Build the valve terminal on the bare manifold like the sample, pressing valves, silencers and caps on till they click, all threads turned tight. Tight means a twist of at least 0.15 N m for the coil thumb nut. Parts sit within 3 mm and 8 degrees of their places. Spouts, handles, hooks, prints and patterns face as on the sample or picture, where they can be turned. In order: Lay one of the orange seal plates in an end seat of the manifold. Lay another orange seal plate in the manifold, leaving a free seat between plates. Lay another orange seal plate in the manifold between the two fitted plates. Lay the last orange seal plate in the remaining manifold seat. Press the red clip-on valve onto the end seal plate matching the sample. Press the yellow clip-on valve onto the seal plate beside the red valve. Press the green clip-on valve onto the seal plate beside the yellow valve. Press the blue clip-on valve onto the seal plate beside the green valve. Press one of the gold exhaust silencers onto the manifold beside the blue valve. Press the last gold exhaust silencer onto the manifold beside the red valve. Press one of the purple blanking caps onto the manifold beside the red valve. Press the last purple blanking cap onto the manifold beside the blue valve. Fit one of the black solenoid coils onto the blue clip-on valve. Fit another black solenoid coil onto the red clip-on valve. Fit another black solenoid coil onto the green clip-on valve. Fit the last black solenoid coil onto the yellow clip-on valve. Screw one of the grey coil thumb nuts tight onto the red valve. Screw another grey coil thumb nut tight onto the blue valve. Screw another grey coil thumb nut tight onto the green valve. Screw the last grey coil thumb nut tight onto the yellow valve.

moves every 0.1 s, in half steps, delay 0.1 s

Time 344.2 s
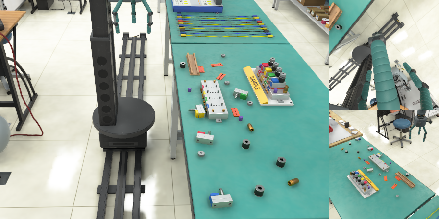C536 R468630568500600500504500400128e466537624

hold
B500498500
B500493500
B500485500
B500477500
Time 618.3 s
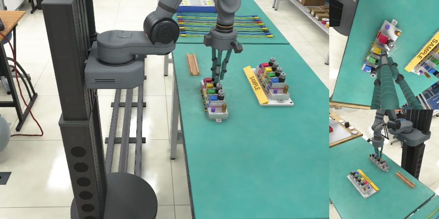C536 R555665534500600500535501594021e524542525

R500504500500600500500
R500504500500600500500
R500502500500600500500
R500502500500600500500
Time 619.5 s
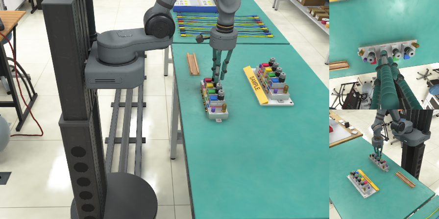C536 R556665534499600500553500415021e523542532

R498502501500600500500
R499502502500598500500
R499502502498598501500
R499502502498600501500
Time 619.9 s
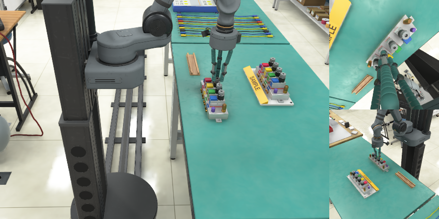C536 R555665534499600500482500402021e523542534

R499504502499600498500
R501504502499600498500
R501502502498600501500
R501502502498600501500
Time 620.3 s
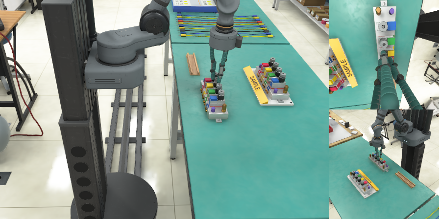C536 R555665534500600500420500440021e522543536

R501502502499600498500
R501502502500600500500
R501502502498600501500
R501504502498600501500
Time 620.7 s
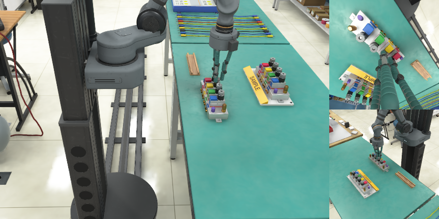C536 R555665534499600500401499511021e521543537

R501504502498598501500
R501502502500598500500
R501502502500600500500
R502502501498600501500
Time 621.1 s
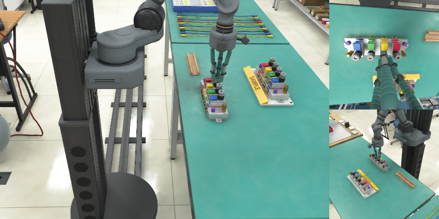C536 R555665534500600500434500575021e520544539

R502504499498576501500
R502504499500538500500
hold
hold
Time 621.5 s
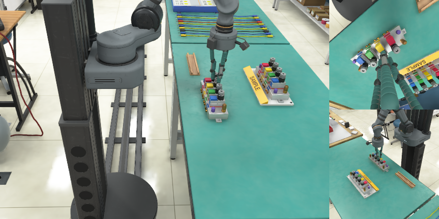C536 R555665534500600500482500598021e519545540

R502500499500500500500
hold
hold
hold
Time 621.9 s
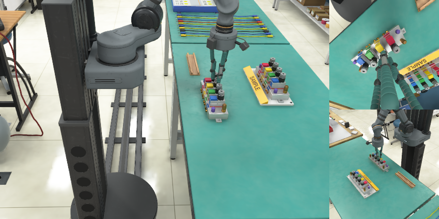C536 R555665534500600500483500599021e519545540

R500500500500500500500
hold
hold
hold
R500500500500500500510
R500500500500500500509
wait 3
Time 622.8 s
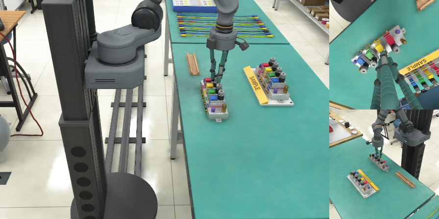C536 R555665534500600500483500599023e519545540

hold
hold
R500502500498470501500
R500502500498424501500
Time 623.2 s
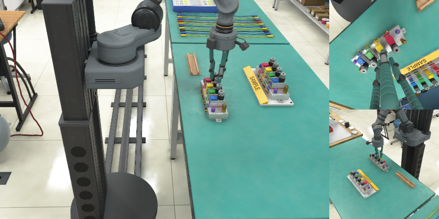C536 R555665534500600500481500598030e519545540

R502502499501396502500
R502502499501388502500
R500500500500388500500
R498500501500390500500
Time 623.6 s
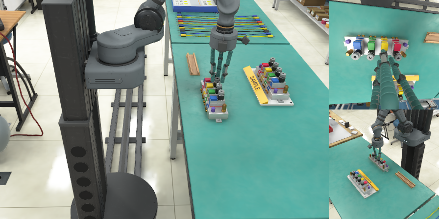C536 R556665534499600499419500558030e521544539

R498500501500390500500
R500500500500390500500
R502500499502388499500
R500500500501388502500
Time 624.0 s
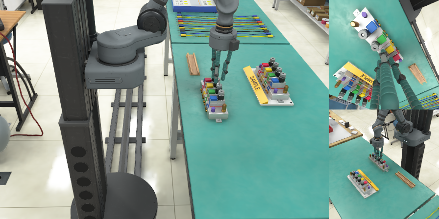C536 R555665534500600499402500479030e521543538

R500500500501390502500
R500500500500390500500
R500500500502390499500
R500500500500390500500
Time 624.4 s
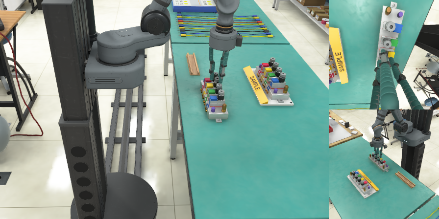C536 R556665534500600499450500414030e522542535

R500500500500390500500
R500500500501390502500
R500500500501388502500
R500500500500388500500
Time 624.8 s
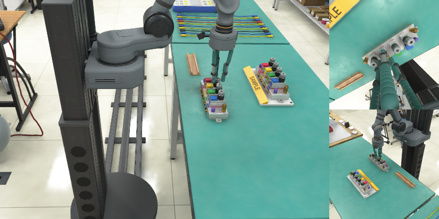C536 R556665534500600500529500404030e523542532

R500500500500388500500
R500500500500390500500
R500500500501390502500
R500500500501388502500
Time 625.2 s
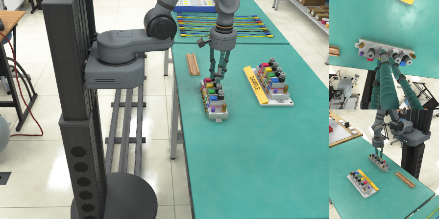C536 R555665534500600500590500457030e524541530

R502500499500388500500
R500500500502390499500
R500500500501390502500
R500500500500390500500
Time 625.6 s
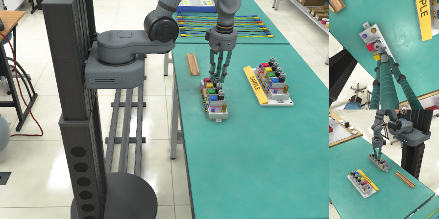C536 R555665534499600500592500538030e525542527

R500500500500390500500
R500500500500390500500
R500500500500416500500
R500500500500462500500
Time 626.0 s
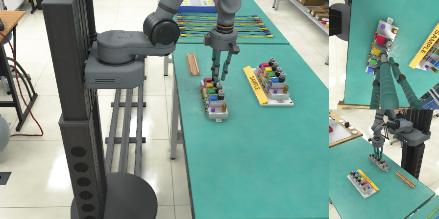C536 R556665534499600499536501593030e525542524

hold
hold
R500500500502502499487
hold
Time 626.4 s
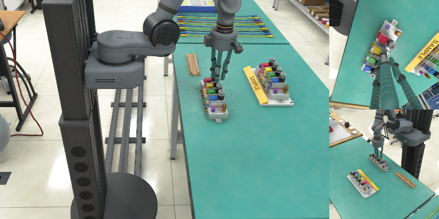C536 R556665534499600500528501596030e525542524

R500500500500500500500
hold
hold
hold
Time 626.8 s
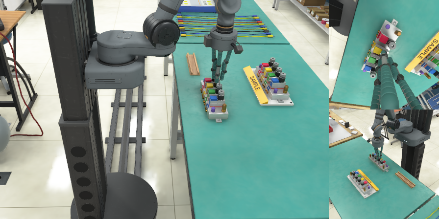C536 R556665534499600500528500596021e525542523

R501500502500510500495
R501500502500550500500
R501500502500590500500e500498515
R501500502500608500500
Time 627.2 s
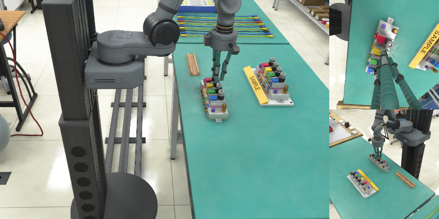C536 R555665534500600500551500586021e525542524

R501500502500612500500
R502500501500612500500
R502500501500612500500
R502500501499612498500
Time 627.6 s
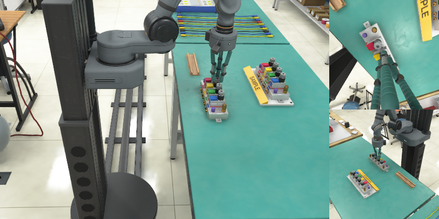C536 R555665534499600500598501521021e525542527

R502500501499612498500
R502500501500612500500
R502500501499610498500
R502500499499610498500
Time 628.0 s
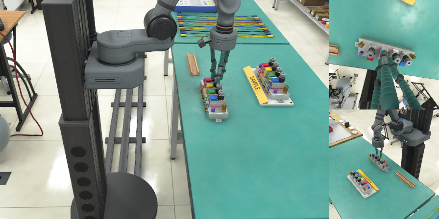C536 R555665534499600500581500442021e524542529

R502500499499612498500
R502500499499612498500
R502500499499610498500
R502500499499610498500
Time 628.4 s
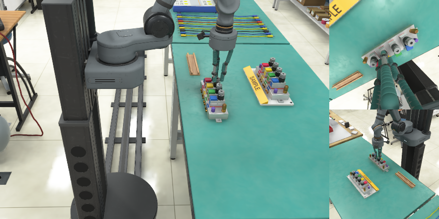C536 R555665534500600499512499401021e523542532

R502500499499610498500
R502500499499610498500
R500500500498610501500
R500500500498612501500
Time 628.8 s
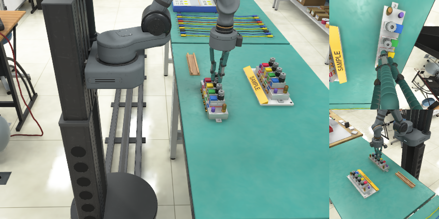C536 R555665534499600499435499424021e523542535

R500500500499612498500
R500500500499610498500
R500500500498610501500
R500500500498612501500
